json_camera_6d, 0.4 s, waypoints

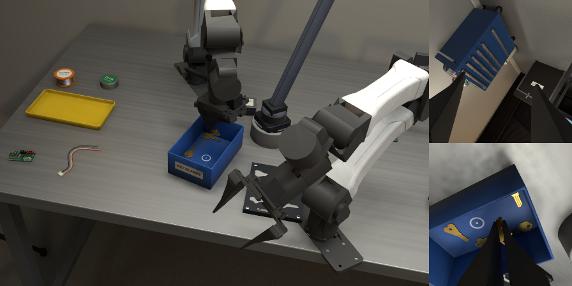R -13 -43 1160, 6 79 61, 66 -49 57, 7. L 30 145 853, -78 62 6, 60 77 -20, 75. Camera 796, 5 -75 -66
{"right": {"position": [-0.013, -0.043, 1.160], "rotation": [-0.751, -0.370, 0.546, 0.657, -0.490, 0.572], "gripper": 0.007}, "left": {"position": [0.030, 0.145, 0.853], "rotation": [0.175, 0.122, 0.977, 0.602, 0.772, -0.204], "gripper": 0.075}}

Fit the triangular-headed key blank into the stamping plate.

{"right": {"position": [0.019, -0.043, 1.124], "rotation": [-0.340, -0.440, 0.831, 0.939, -0.207, 0.274], "gripper": 0.004}, "left": {"position": [0.030, 0.145, 0.853], "rotation": [0.175, 0.122, 0.977, 0.602, 0.772, -0.204], "gripper": 0.075}}
